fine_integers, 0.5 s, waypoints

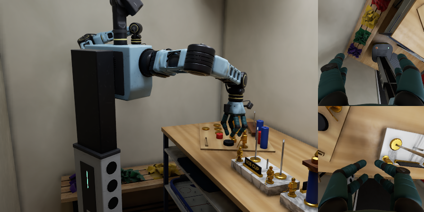R 239 -480 131, -10 -3 -99, -34 -94 7, 16, tips 19 -17 129, 19 15 129, -19 15 129, -19 -14 129. L 368 241 343, 0 0 -100, 0 -100 0, 112, tips 19 66 131, 19 -66 131, -19 -66 131, -19 66 131. Base. Camera -836 -1069 534, 71 67 -23, 68 -73 -1
23855,-48011,13124,30389,-5450,-1377,1633,1864,-1724,12938,1857,1529,12885,-1857,1501,12880,-1857,-1429,12902,36844,24131,34263,-31409,-17,37,11170,1857,6611,13104,1857,-6606,13105,-1857,-6606,13105,-1857,6614,13101,0,0,0

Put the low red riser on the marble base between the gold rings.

39129,-33915,11820,31168,2991,52,2770,1856,-2195,13132,1857,2159,13063,-1857,2212,13060,-1857,-2156,13082,36904,24109,34241,-31421,-18,25,11170,1857,6611,13104,1857,-6606,13105,-1857,-6606,13105,-1857,6614,13101,-3,-6,-3
